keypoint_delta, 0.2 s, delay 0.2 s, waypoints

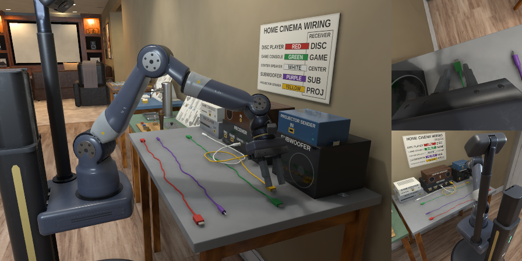R 223 355 742, 18 87 -46, -93 -1 -37, 33. Base. Camera 420, 0 26 96, 100 1 0

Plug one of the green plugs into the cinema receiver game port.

R500503500500499499500499499 B501499500
